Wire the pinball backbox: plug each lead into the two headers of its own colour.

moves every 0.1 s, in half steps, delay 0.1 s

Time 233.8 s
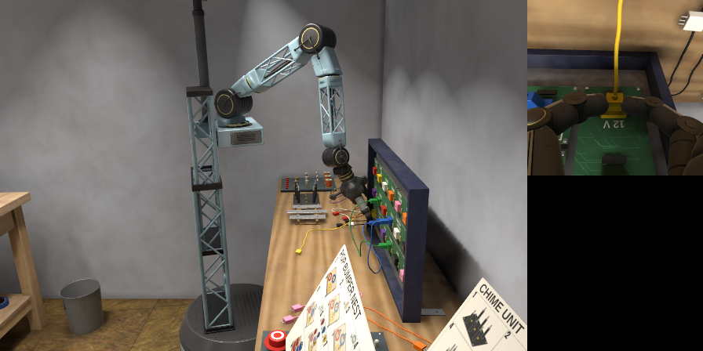C516 R600664651548588501507495600013t500480657i530627655m500517659r470627655e555492681

Rr500493507
Rt500518490m500471482r500495505
R509502501501502502500t500506497m500489495r500498502
R502500499500502500500t500499500m500499500r500501499
R500502500m500501500r500501499
R500502500r500501499
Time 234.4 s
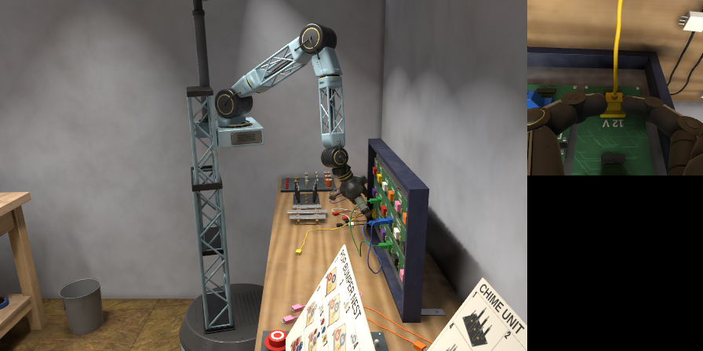C516 R600663651550587501506495600016t500478658i530627655m500518660r470628654e555492682

R496500502t500500499r500501499
R490494502t500498500m500502500r500501499
R473486503t500493500m500507500e483480496
R453478502501502502500t500492501i500499501m500509500r500497503
R435476501501510502500t500495500m500506500
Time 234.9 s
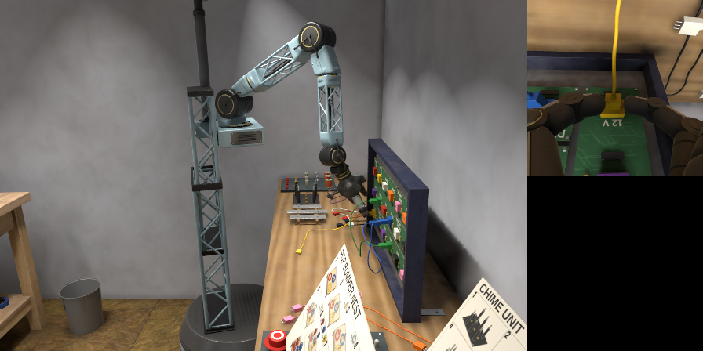C516 R595661651549587501507495600027t500473658i530626655m500523660r470629653e552489681

R424478504501522502500t500499500m500502500r500496503
R414488508501538502500i500499501r500498502
R407494507501548502500
R405504501501556502500
R405510490499560503500
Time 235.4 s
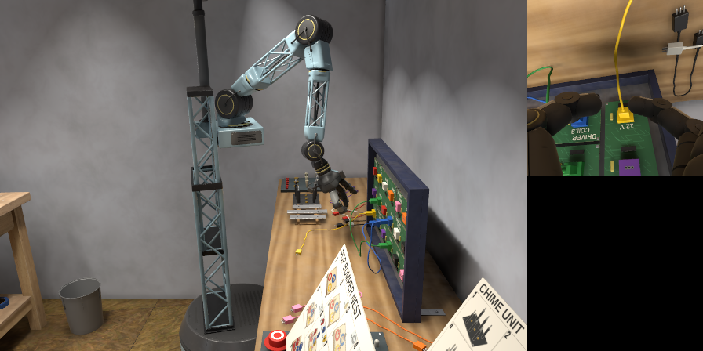C516 R573658652545588486540494592030t500472658i530625657m500526660r470625656e552485686

R409518475499560503500
R413524463501560502500
R415528453503560501500
R418530450503560501500
R420530449501560502500e502532469
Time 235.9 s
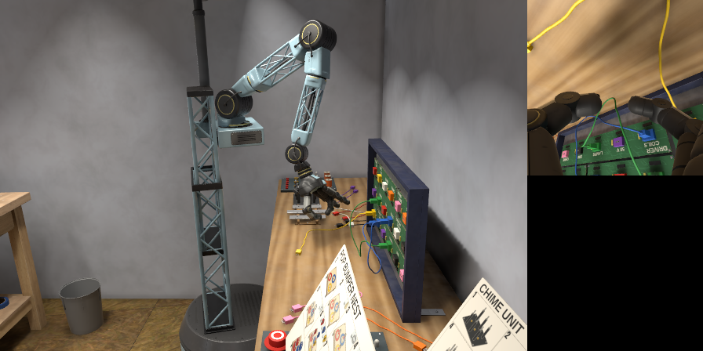C516 R550664642532589467581493558030t500472658i530625657m500526660r470625657e555491683

R420530449502560504500
R423532450501560502500
R430532452503560501500
R444536461503560501500
R464538465503558501500
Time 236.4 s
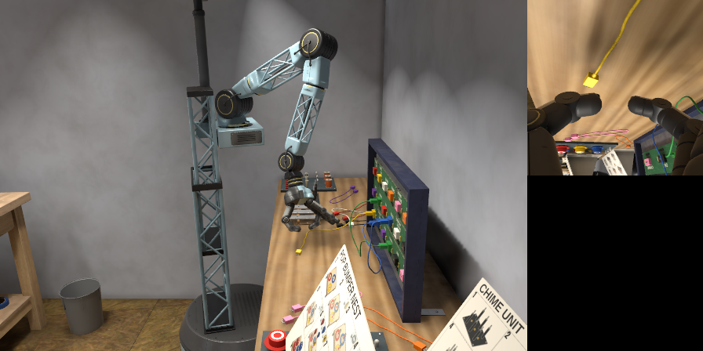C516 R531672629510590457599493509030t500472658i530625657m500525660r470625657e554499674

R480540474501554502500
R493536479500548500500
R496526486500534500500
R499516492500520500500
hold
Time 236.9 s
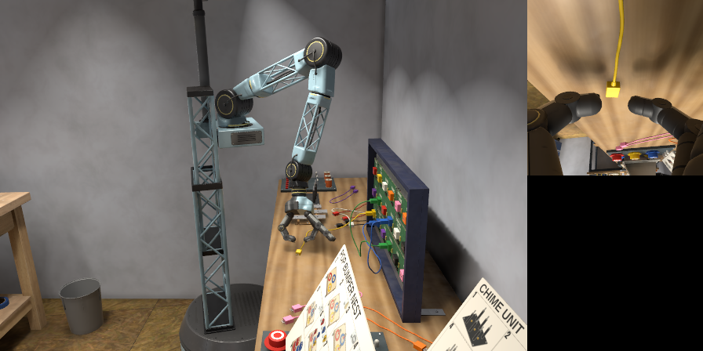C516 R527680624494590457596493473030t500472658i530625657m500525660r470625657e559507674

R503502501500502500500
hold
hold
R500506494501498502500
R498514490501496502500
R498522486500494500500
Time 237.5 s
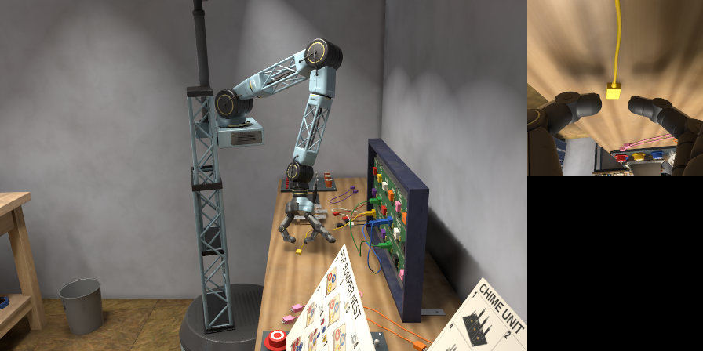C516 R528681624494590457596494472030t500472658i530625657m500525660r470625657e559509674

R498526486500494500500
R497524488
R497520493500498500500
R498514496
R497510497
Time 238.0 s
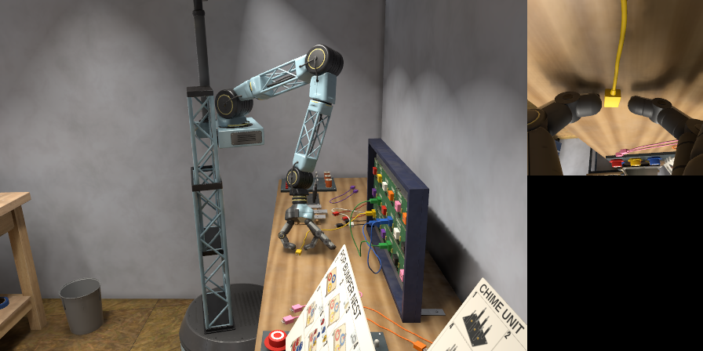C516 R527687621495590457597494476030t500472658i530625657m500525660r470625657e559514670

R499504498
hold
hold
R500500500t500502500m500498500
Rt500505500m500495500
R500502500
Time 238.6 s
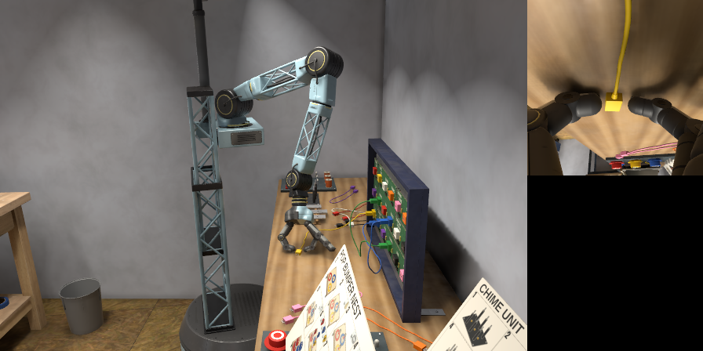C516 R527688621495590457597494476028t500473658i530625657m500525660r470625657e559515670

Rt500504500m500495500
Rt500503500m500495500
Rt500503500m500495500
Rt500503500m500495500
Rt500499499m500498499r500499501
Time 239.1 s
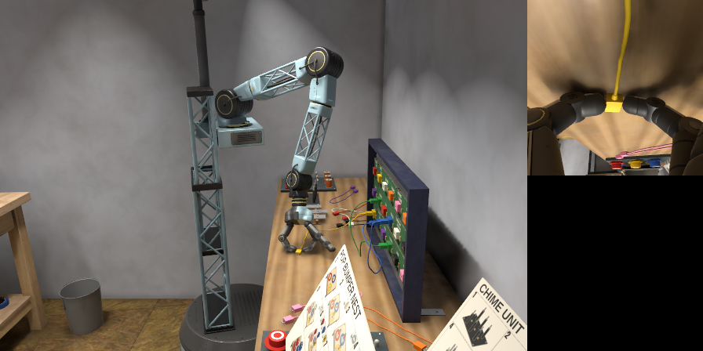C516 R527688621495590457597494476017t500478658i530625657m500518661r470625657e559515670

Rt500501498i500496503m500496497r500496503
Ri500492507r500492507
Rt500504499i500492507m500495498r500492507
Ri500492506r500492506
Ri500491507r500493505
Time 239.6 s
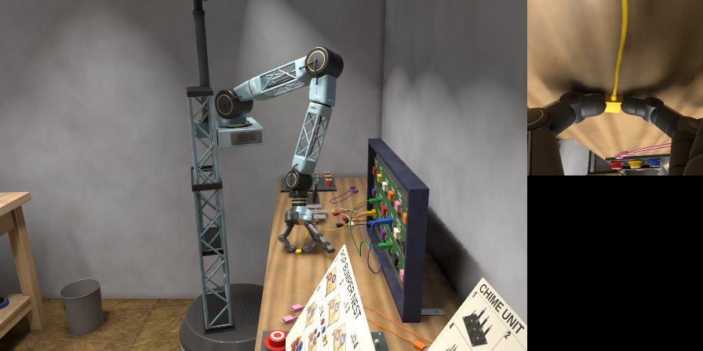C516 R527688621496590457597493476016t500478658i530621661m500517660r470616664e559515669

Ri500491507r500495504
R498502501501500502500r500493505
hold
Ri500492506r500498501
Rt500504498i500493505m500494497
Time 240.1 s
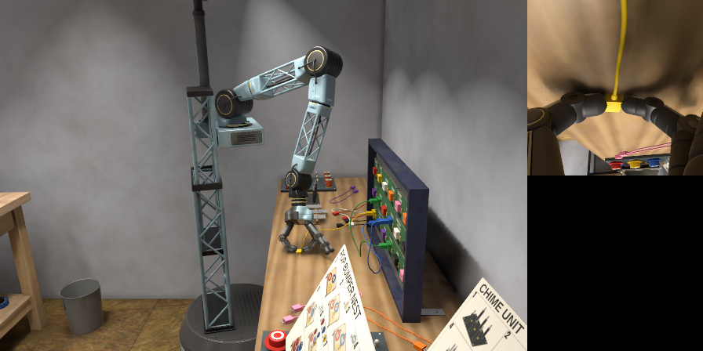C516 R527688621497590457597492476016t500478658i530618663m500517660r470607670e558514669

R498498501t500507496i500494505m500489494r500501499
R499490503t500510495i500492506m500484492r500497502
R503474507502496504500r500495503e500474515
R512456512501490502500i500493505m500484492r500494503e496454521
R531436511499476503500r500496502e488434529
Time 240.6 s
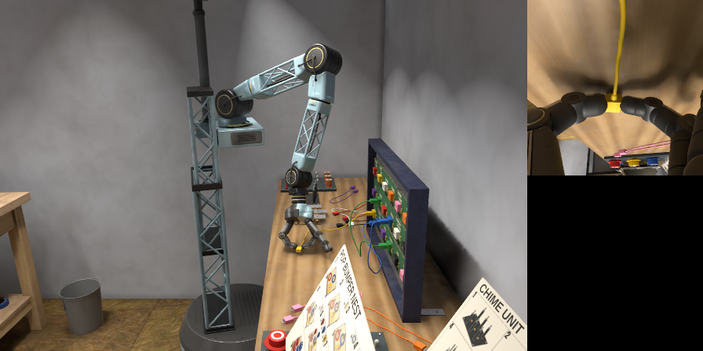C516 R528683622497591458598493479014t500479657i530610669m500516659r470604672e557509671

R550424509499462503500t500510495i500497502r500496502e482420534
R566414507501448502500i500497501r500495503e468410533
R574410506503440501500e454404526
R576410505501438502500i500497502e442406518
R578410504500436500500i500493504r500499500e430408510
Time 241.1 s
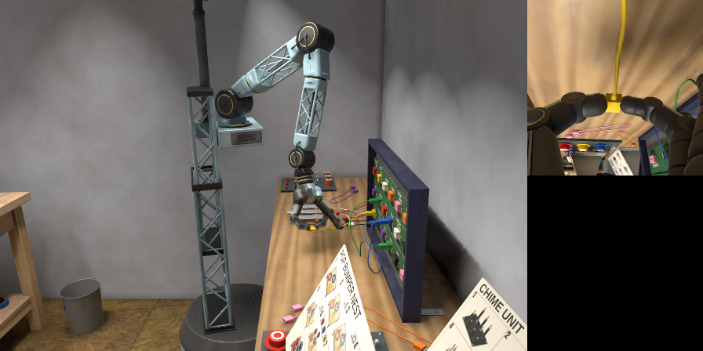C516 R545662624514591460597495523014t500479657i530606671m500516659r470598675e549487678

R578410504502436499500
R578412504502438499500i500497501
R568420502502444499500i500498501m500484492r500498501
R562430502502450499500
R553440502502456499500i500497501r500498501
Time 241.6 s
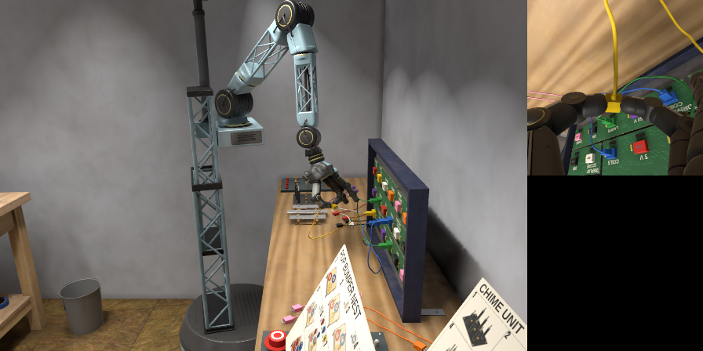C516 R563641625531591472573496568014t500479657i530600674m500516659r470595676e528468678

R540454503502466499500
R529466501502476499500
R522474501502482499500i500497501
R522476501501482497500
R522476501501482497500
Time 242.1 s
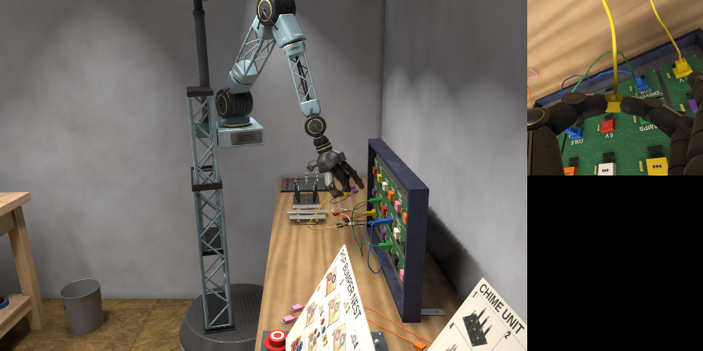C516 R571632626536591480556496583014t500479657i530595676m500516659r470595677e512463671

R520476502502482499500
R522476501500482500500
R522478500500482500500
R524482501500480500500
R522484500501480497500
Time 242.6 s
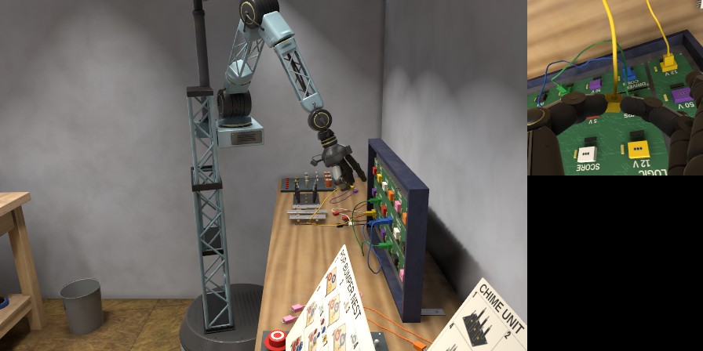C516 R577626626538591486542497591014t500479657i530595676m500516659r470595677e495464660

R522484500501480497500
R522482501502480499500e435532449
R525484503502478499500e446534455
R532488499502470499500e450548447
R540492498499460498500e451566436
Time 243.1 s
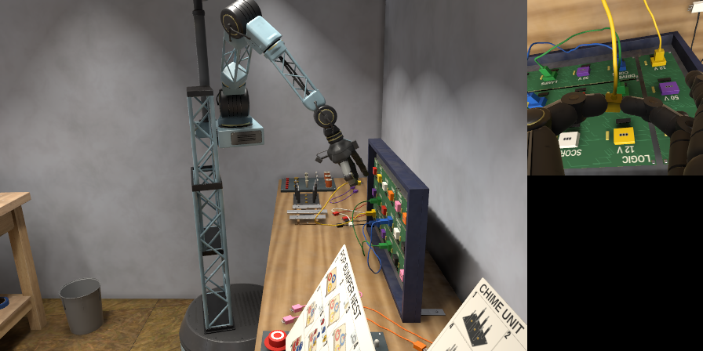C516 R583622627540591494523496597014t500479657i530595676m500516659r470595677e480473648

R538494497499462498500e461564443
R525498498501474497500e475546461
R513498501502488499500e487526479
Re494510492
hold
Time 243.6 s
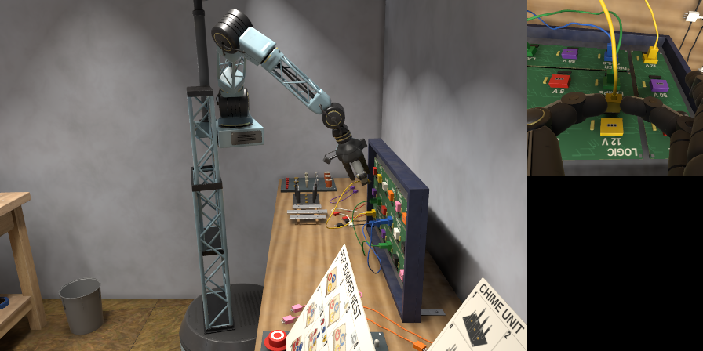C516 R589621626541591503503496600014t500479657i530595676m500516659r470595677e474483639

hold
hold
hold
hold
hold
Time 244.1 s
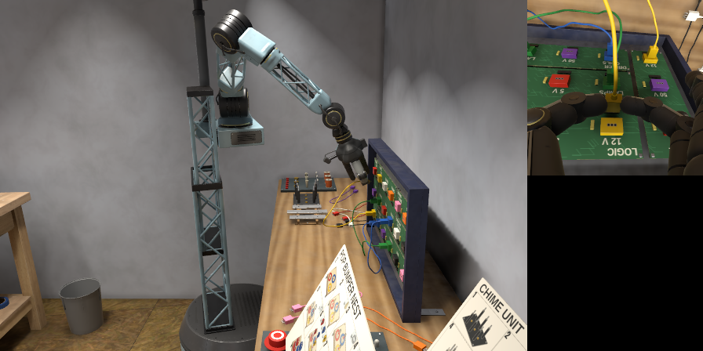C516 R589621626541591503503496600014t500479657i530595676m500516659r470595677e474483639

hold
Ri500508496r500508496
Ri500510495r500510495
Ri500510495r500510495
Ri500510494r500510494
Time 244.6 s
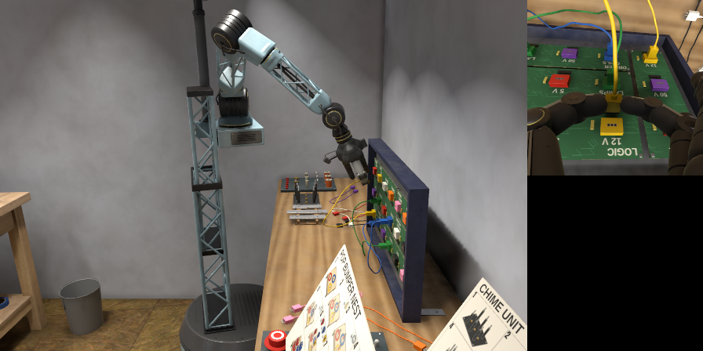C516 R589621626541591503503496600014t500479657i530603672m500516659r470604672e474483639

Ri500510494r500510494
Ri500510494r500510494
Ri500509493r500509493
Ri500509493r500505496
hold
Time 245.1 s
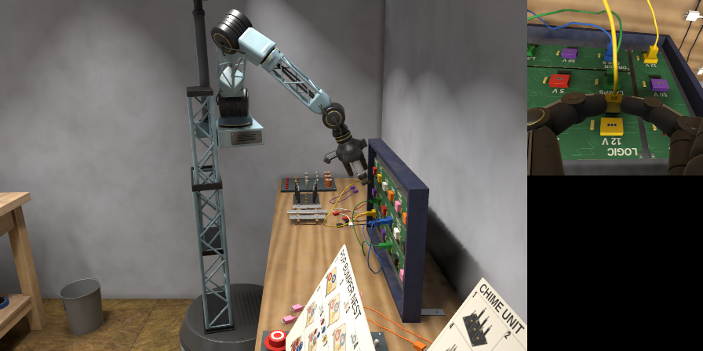C516 R589621626541591503503496600014t500479657i530617663m500516659r470614666e474483639

hold
R505494502498500501500
R512488502
R516484502499500503500
R513488501499502503500
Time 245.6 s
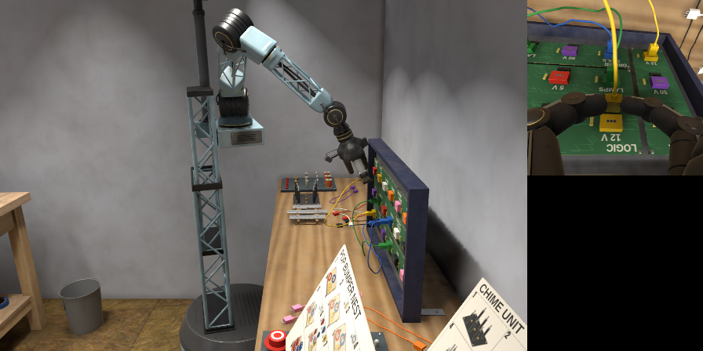C516 R591619626541591502503496600014t500479657i530621660m500516659r470615665e476482640

R513492501
R515498500
R515498500
R512500497
R510500498
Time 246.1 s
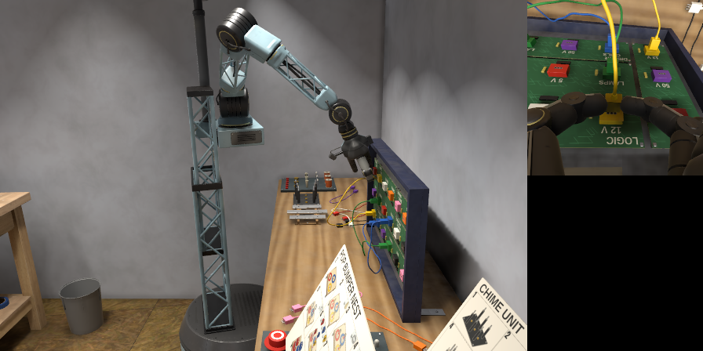C516 R595618626540592501504497600014t500479657i530621660m500516659r470615665e479481641

R509500501
R509500501i500505496r500504497
R511502500
hold
Ri500501499r500503497
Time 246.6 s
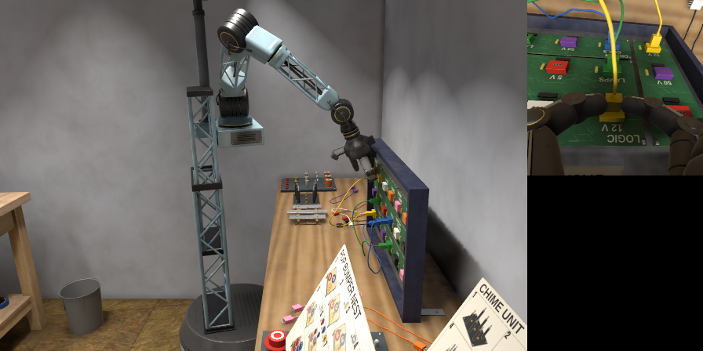C516 R596618626540592501504497600014t500479657i530626656m500516659r470619662e480482640

Ri500502498r500503497
hold
hold
Rt500504499i500498502m500494498r500506495
Rt500513494i500495505m500481489r500503497
Rt500521488i500491508m500469479r500499501
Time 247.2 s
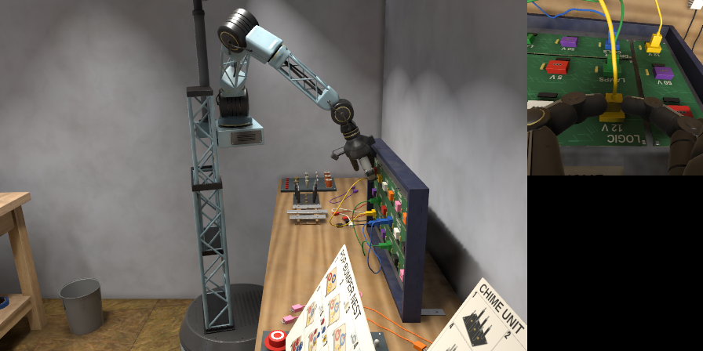C516 R596618626540592501504497600014t500479657i530625657m500516659r470621661e480482641

Rt500523485i500491508m500465474r500493505
Rt500523486i500492507r500492506
Ri500491507r500492506
Ri500509492r500507494
Ri500510491r500514487
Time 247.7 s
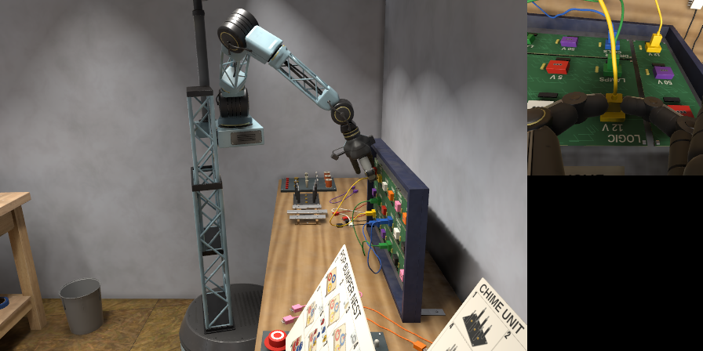C516 R596618626540592501504497600013t500480657i530615666m500516659r470617663e480482640

Ri500509492r500518482
Ri500507494r500509491
Ri500507494r500499502
Rr500494506
Ri500503497
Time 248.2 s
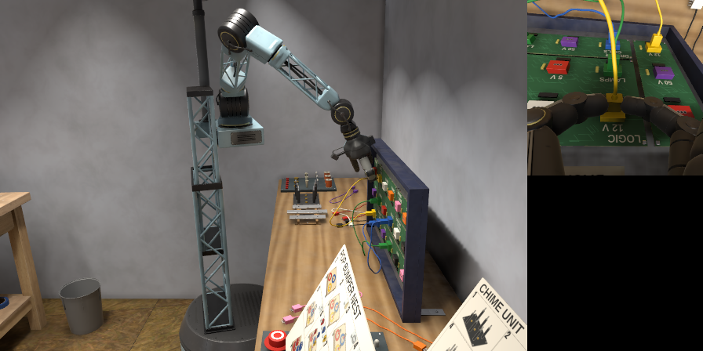C516 R596618626540592501504497600013t500480657i530625656m500516659r470627654e480482641

hold
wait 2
R510502502
R513502501
R516502502
R518502501
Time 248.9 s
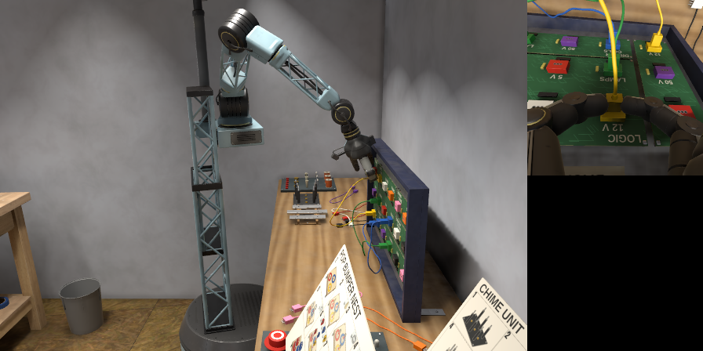C516 R596619626540592501504497600013t500480657i530626656m500516659r470626656e481482641

R520504500
R522504501
R522504501
R520502500
hold
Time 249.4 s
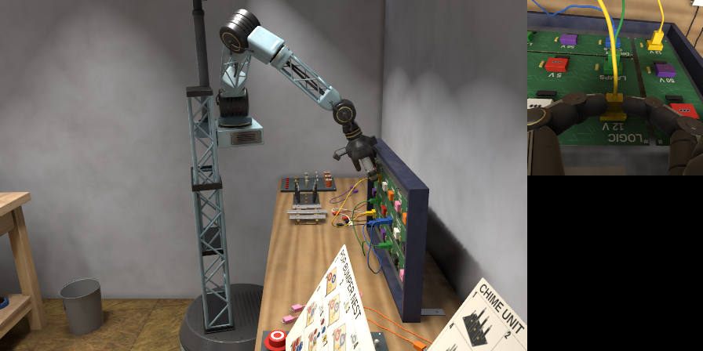C516 R598619626540592501505497600013t500480657i530626656m500516659r470626656e482483640

hold
R520502500
hold
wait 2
R509502501t500512494m500480489
R501502502t500501500m500499500
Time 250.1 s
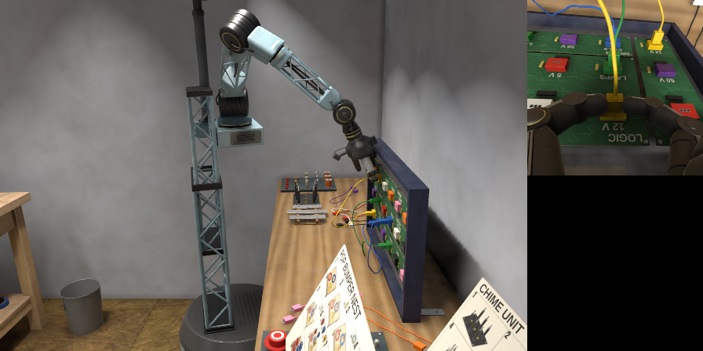C516 R598619626540592501505497600013t500480657i530626656m500516659r470626656e482483640

R500502500t500499500
R500500500m500501500
R496500502t500499500
R490494502
R471484504t500495500m500504500
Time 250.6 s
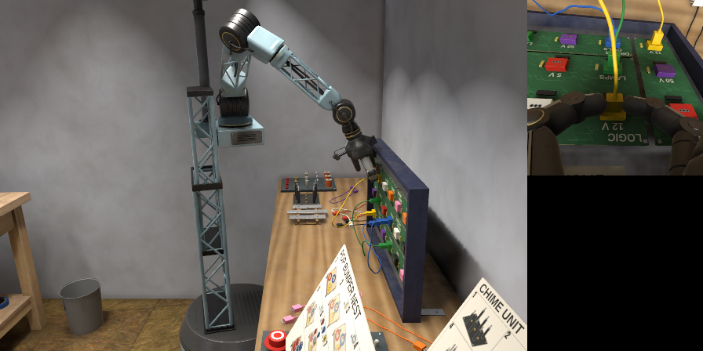C516 R597619626540592501504497600017t500478658i530626656m500518660r470626656e481482641

R454474509t500491500i500499501m500510500
R441470525500494500500t500491500m500510500r500499501
R443468546500486500500t500495500
R446472566500478500500
R451478584502474499500
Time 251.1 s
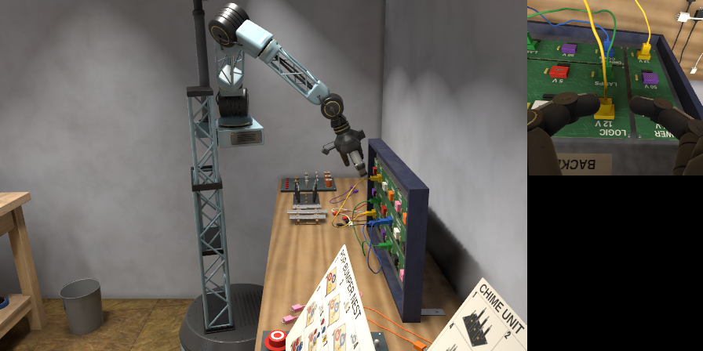C516 R585612632540592503498497600035t500470657i530625657m500528660r470625657e467475645

R461492599502472499500e456496503
R474508604503470501500
R488524609503470501500
R495534613503470501500
R499536616502472499500
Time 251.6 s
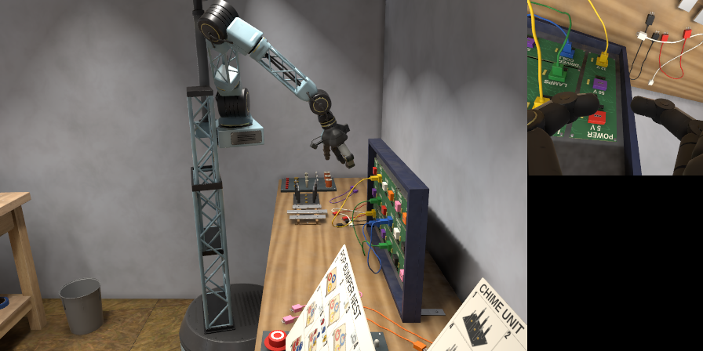C516 R578613658538591513474497596036t500469658i530625657m500529660r470625657e465474646

R501538615502472499500
R501538615502472499500
R500538613503470501500
R498538614501470502500
R498538614501470502500
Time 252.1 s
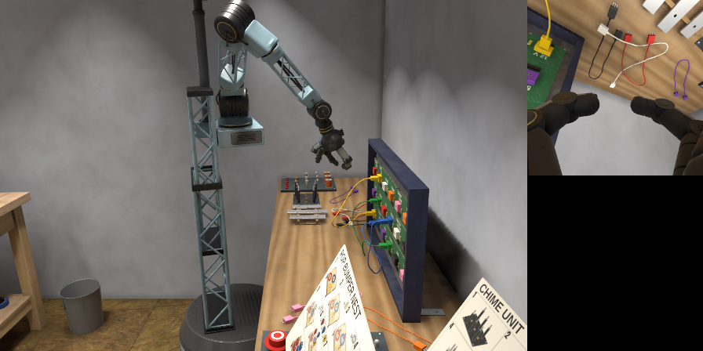C516 R578623687534591523450496587036t500469658i530625657m500529660r470625657e483474648

R505538611502472499500
R513538607502472499500e597520513
R524540598503474501500e601530512
R533542594501474502500e606538514
R544544594500472500500e610544519
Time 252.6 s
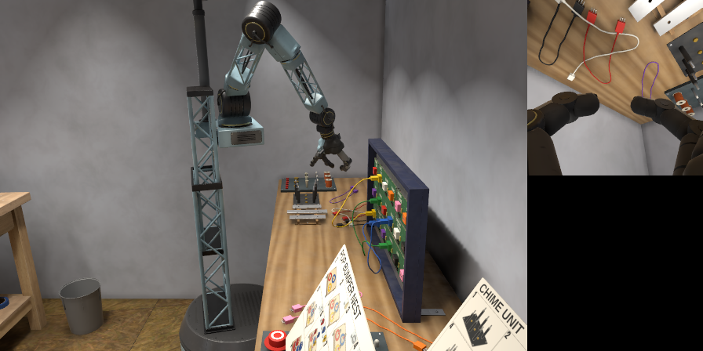C516 R581633714527591532431495572036t500469658i530625657m500529660r470625657e509478652

R547546595500472500500e609552521
R547548597503472501500e607560522
R547548597502472499500e603568522
R550546598500472500500e598574522
R550546598500472500500e593580524
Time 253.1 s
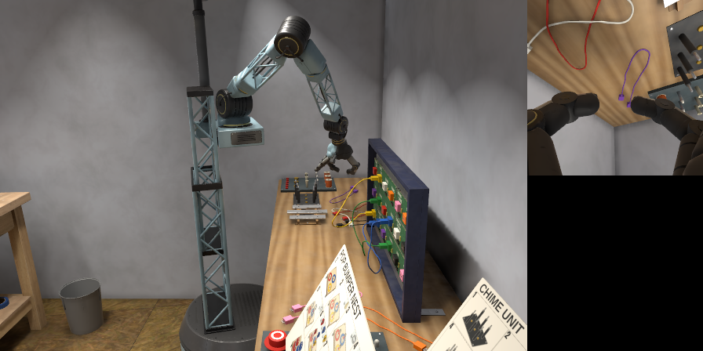C516 R593645739518591538415495552036t500469658i530625657m500529660r470625657e536495657

R550548598500472500500
R549548596502472499500
R548546599502472499500
R547546597502472499500
R547548597500472500500
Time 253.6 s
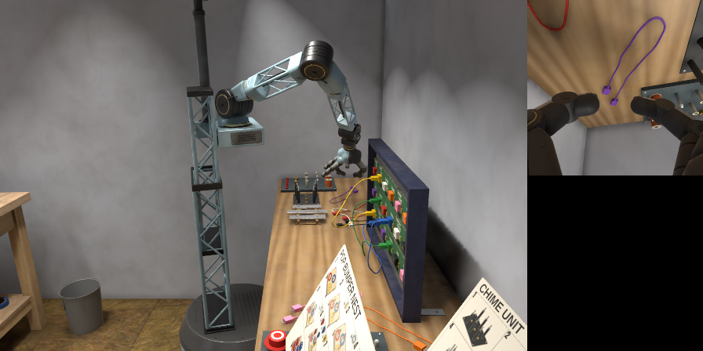C516 R605657764507591542404494529036t500469658i530625657m500529660r470625657e557518665

R545552592500476500500
R536558580500482500500e559582553
R524564566501488497500e550574553
R512566549501494497500e538556545
R506562534e530542540
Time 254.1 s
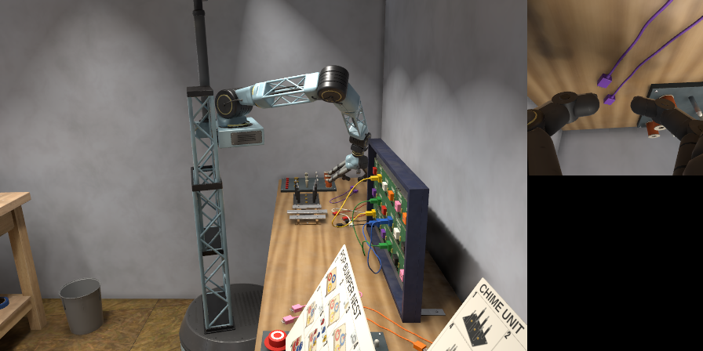C516 R614672785499591542401493511036t500469658i530625657m500529660r470625657e571539678

R504546520e518526527
R501528508e511518517
R501510502
hold
hold
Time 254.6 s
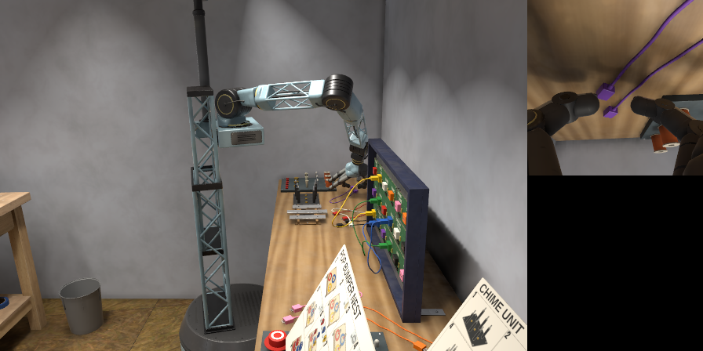C516 R615681789499590543401494511036t500469658i530625657m500529660r470625657e574544681

hold
R504506505500498500500
R510512513500496500500
R515520520500494500500
R516522522500492500500
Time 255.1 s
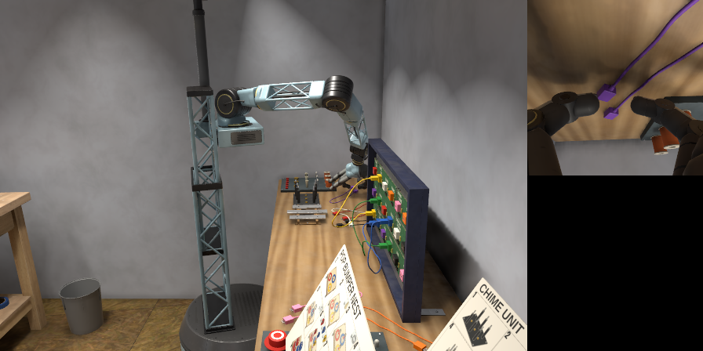C516 R616683790498590543401494510036t500469658i530625657m500529660r470625657e575547683

R511524517
R505522511
R502516504
R499512503
hold
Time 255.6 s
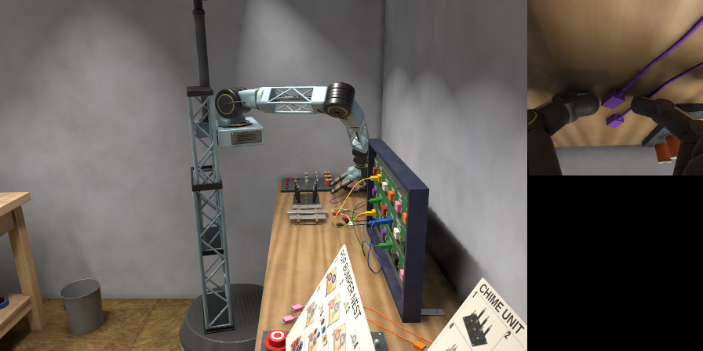C516 R618688793497590543400494507036t500469658i530625657m500529660r470625657e577552686

hold
hold
R501500502t500505500m500497500
Rt500506500m500495500
R500502500
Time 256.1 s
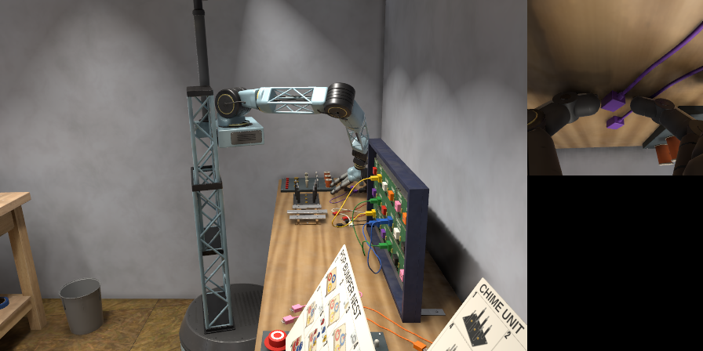C516 R618688794497590543400494507031t500472657i530625657m500526660r470625657e577552686

Rm500495500
Rt500502500m500495500
hold
Rt500503500m500495500
Rt500503500m500501500
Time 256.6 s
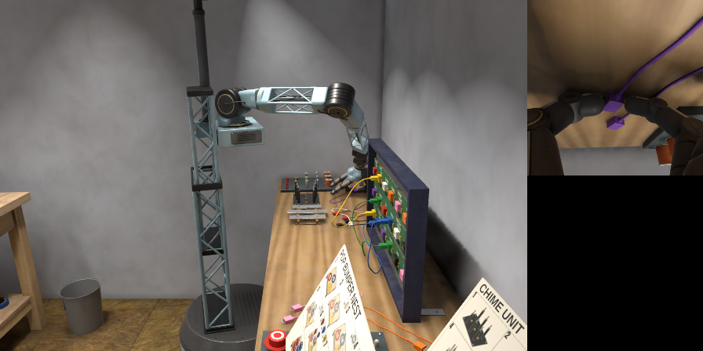C516 R618688793497590542400494507022t500475658i530625657m500520660r470625657e577552686

Rt500499500i500499501m500499500
Rt500500499i500495504m500497498r500495505
Rt500501499i500493506m500494498r500493506
Rt500502499i500493506r500493506
Ri500492506r500492506
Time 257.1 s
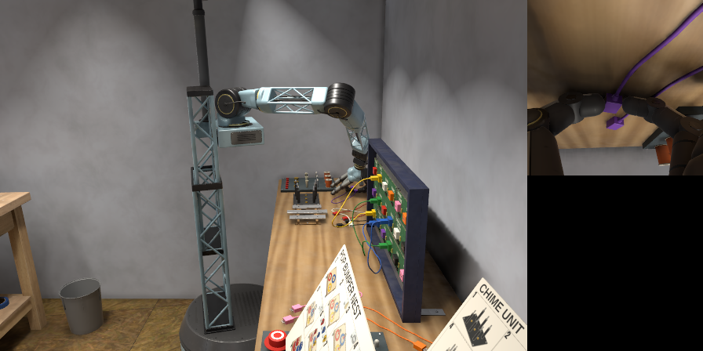C516 R618688793497590542400493507018t500476657i530622659m500517659r470619662e577552686

R501500502500500500500t500503499i500492506r500492506
Ri500492506r500492506
Rt500504499i500492506r500492505
Rr500494504
R502500499t500506498i500492506m500493498r500497502
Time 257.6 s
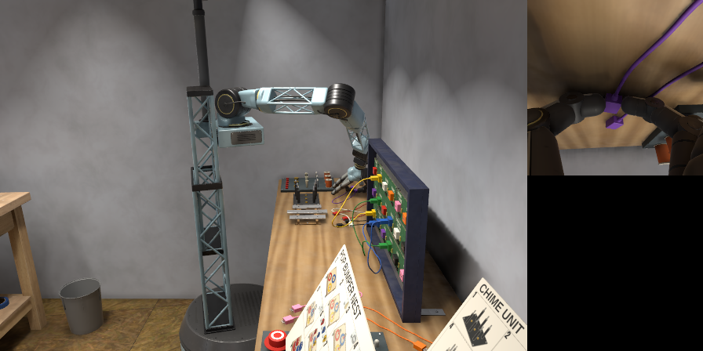C516 R617688794496591542401492506017t500477657i530618662m500517659r470608670e577553686

R502496499t500509496m500487494r500496502
R502488499t500510495i500492506m500485493r500496502
R502476499t500510495i500492506m500485493r500495502
R500462500i500492505r500494503
R500448500t500508496i500492505m500490496r500493503
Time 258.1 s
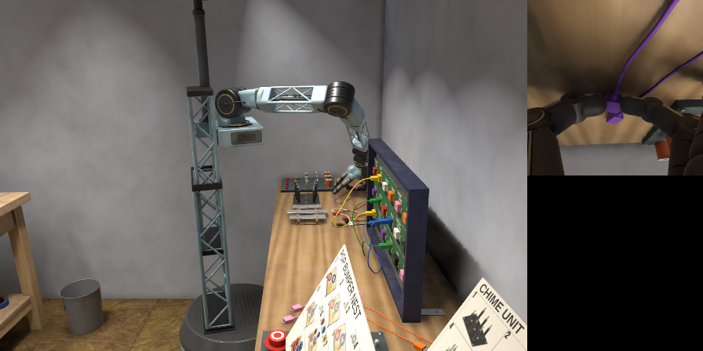C516 R618684794497590542400493507014t500478658i530609669m500516659r470601673e576549685

R499440498t500505497i500492505m500495498r500493503e489462485
R498436496i500492505
R500428494t500505498i500494503m500494498
R498418490
R499410487
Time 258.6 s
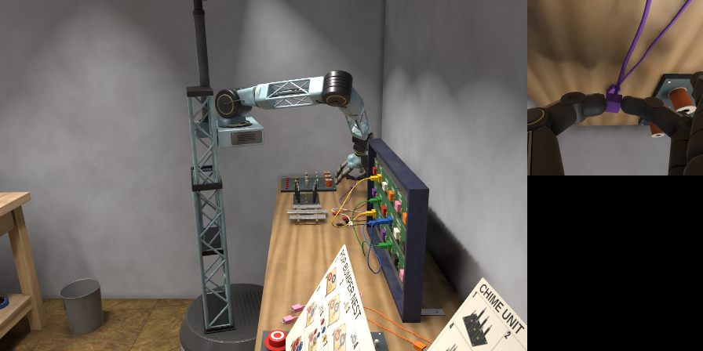C516 R617666792497591542400494507015t500478658i530599675m500517660r470595676e573536681

R497404484t500506497i500497501m500492496e472450469
R497402482t500507496i500497501m500490495e469452468
R498402479t500508496i500497501m500488495
R499400481t500509495m500487494
R497400482t500510495m500486493
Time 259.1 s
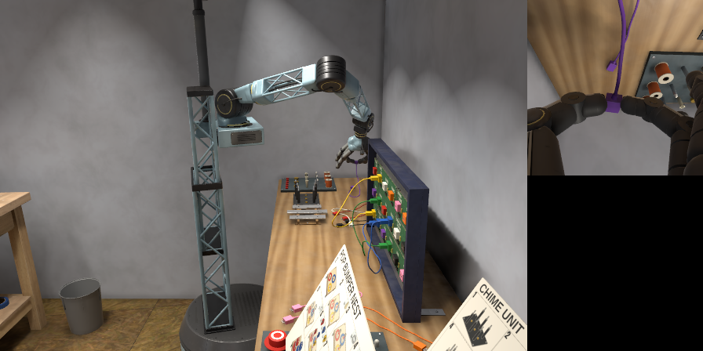C516 R617641788497591542400494507014t500478658i530595676m500516660r470595676e565521674

R496400480501504502500t500510494m500485492
R493402479501508502500t500511494
R491402478500512500500e453440476
R491402478500516500500e448436479
R489402479501518502500
